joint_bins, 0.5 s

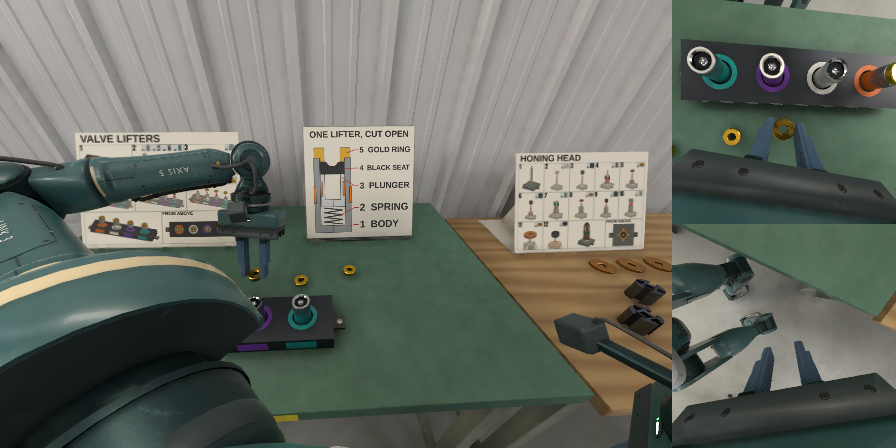R joints 96 37 -82 133 -78 95 17, 289 -100 66, 0 1 -100, 99 -17 0, 30. L joints 59 105 -53 126 -63 102 -120, 227 392 67, -28 -19 -94, -57 82 0, 28. Torso joints 286. Base. Head 42 33. Camera 96 59 384, 62 56 -54, 67 -74 0

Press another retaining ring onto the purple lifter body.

128 128 127 128 127 128 128 69 151 117 147 155 159 144 178 0 129 128 128 128 128 128
